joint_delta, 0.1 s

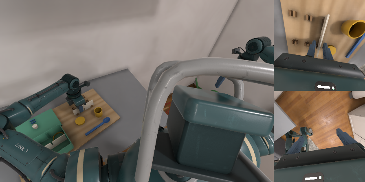R joints 13 120 0 103 122 -96 12, 330 -453 276, 0 0 -100, 0 -100 0, 110. L joints 96 56 -103 98 92 -82 -19, 475 291 51, 0 1 -100, -87 -49 0, 24. Torso joints 253. Base. Camera -34 143 725, 64 -22 -74, -24 -97 9

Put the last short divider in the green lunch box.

L500499500498502499498500 B500500500
